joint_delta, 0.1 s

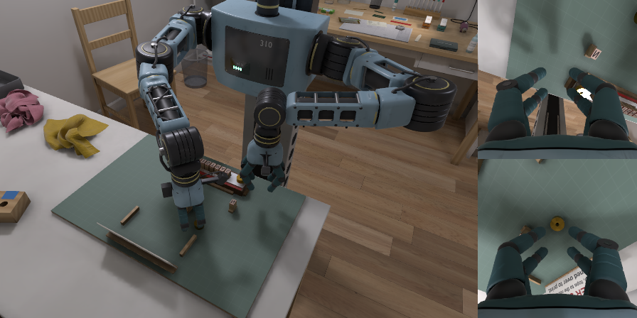R joints 89 -7 -98 46 95 -84 9, 544 51 53, -1 -1 -100, 71 70 -1, 32, tips 19 -24 131, 19 24 131, -19 24 131, -19 -24 131. L joints 101 53 -102 125 -87 83 5, 382 162 87, 0 -1 -100, 40 -92 0, 32, tips 19 24 131, 19 -24 131, -19 -24 131, -19 24 131. Torso joints 624. Base. Camera 915 352 659, -67 -32 -66, -46 89 4

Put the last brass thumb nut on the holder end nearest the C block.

R491499497500493511502501t500500500i500500500m500500500r500500500 L500502500501500501506499t500500500i500500500m500500500r500500500 B500500500
